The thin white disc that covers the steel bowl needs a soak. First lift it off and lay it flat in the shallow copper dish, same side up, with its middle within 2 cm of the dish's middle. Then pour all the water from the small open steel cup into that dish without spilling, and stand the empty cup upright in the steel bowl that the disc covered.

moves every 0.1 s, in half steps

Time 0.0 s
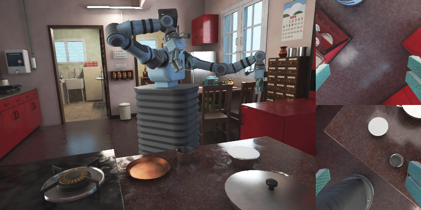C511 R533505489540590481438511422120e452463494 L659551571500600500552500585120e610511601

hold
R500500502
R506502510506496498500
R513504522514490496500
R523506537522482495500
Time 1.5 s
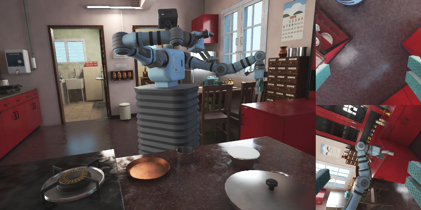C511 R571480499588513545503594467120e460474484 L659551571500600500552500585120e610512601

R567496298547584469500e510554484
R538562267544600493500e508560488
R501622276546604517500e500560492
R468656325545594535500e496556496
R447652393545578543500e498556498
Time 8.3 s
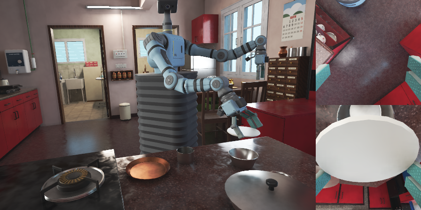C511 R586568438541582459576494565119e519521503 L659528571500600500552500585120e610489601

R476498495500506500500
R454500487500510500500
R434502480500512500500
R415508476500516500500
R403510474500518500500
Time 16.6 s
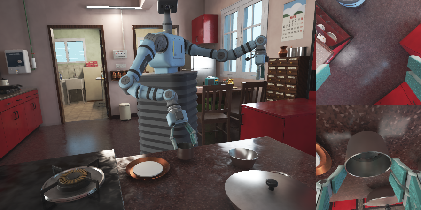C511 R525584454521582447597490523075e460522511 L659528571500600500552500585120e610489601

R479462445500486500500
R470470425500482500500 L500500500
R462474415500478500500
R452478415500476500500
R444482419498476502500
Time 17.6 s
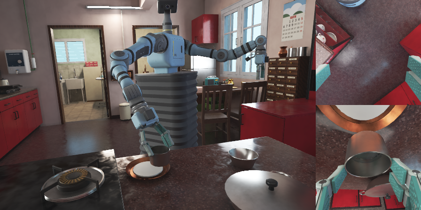C511 R495572420543582462576490564074e455494491 L659528571500600500552500585120e610489601

R413506528498466500500
R423514550500466500500
R436520565500468502500
R453524559502470508500
R471524541504474514500
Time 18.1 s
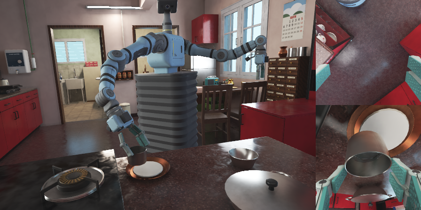C511 R475576431551582475554492584074e450493494 L659528571500600500552500585120e610489601

R490518520503478522500
R502508504503480528500
R506502496503482530500
R506502494501484530500
R504502494499486528500
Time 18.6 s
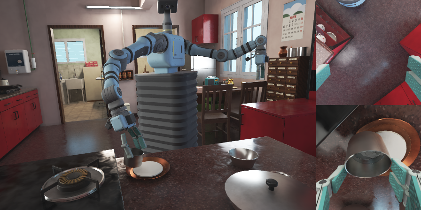C511 R474579432535592484540501592074e453492491 L659528571500600500552500585120e610489601

R504500496499488524500
R504500496500490516500
R502500496498494510500
R502500500498498506500
hold
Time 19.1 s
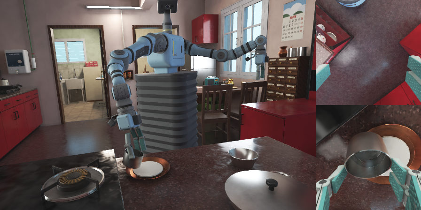C511 R475579431520597485531508595074e455492490 L659528571500600500552500585120e610489601

hold
hold
hold
hold
R500500502
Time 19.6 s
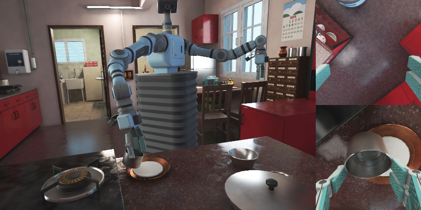C511 R475579431519597485531508595074e455492490 L659528571500600500552500585120e610489601

hold
hold
hold
hold
hold
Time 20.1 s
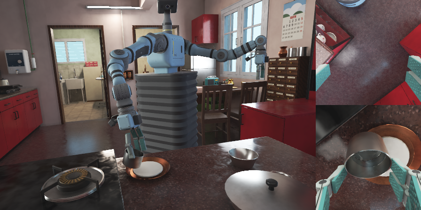C511 R475579431519597485531508595074e454492490 L659528571500600500552500585120e610489601

hold
hold
hold
hold
hold
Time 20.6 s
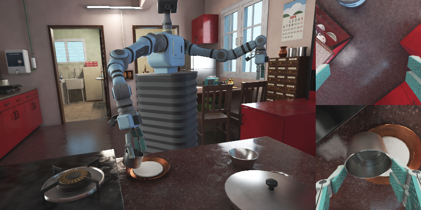C511 R475579431519597485531508595074e454492490 L659528571500600500552500585120e610489601

R502500502500498504500
R504500502500494508500
R506502502498490516500
R506506502495488524500
R508508502495486528500
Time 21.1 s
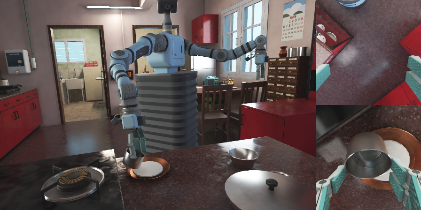C511 R476580431511598485524512596074e455494490 L659528571500600500552500585120e610489601

R510508502493486530500
R510508502491486530500
R510508504491486528500
R510506506491486526500
R508506506491488524500
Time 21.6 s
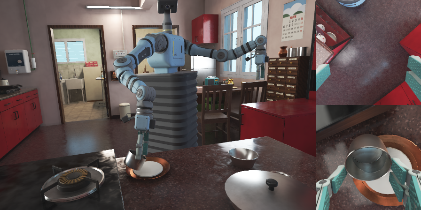C511 R478582432484596477505524597074e459502493 L659528571500600500552500585120e610489601

R506504506494490520500
R506504506494492518500
R508504506492492518500
R508504506492492518500
R506504506492492516500
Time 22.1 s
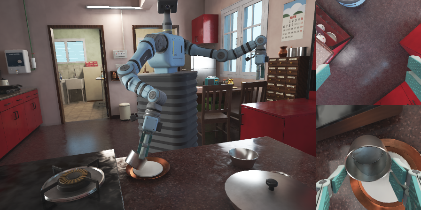C511 R480584434470590468492531595074e463510496 L659528571500600500552500585120e610489601

R506506508492492516500
R506506508492492518500
R508506506492492518500
R508506506492492518500
R506506506492492518500
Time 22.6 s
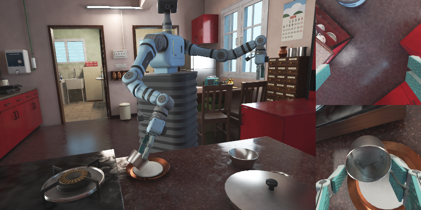C511 R482586435458581459479535591074e468519501 L659528571500600500552500585120e610489601

R506506506490492516500
R506506508490494516500
R506504508490494518500
R506504506490492518500
R506504504490492516500
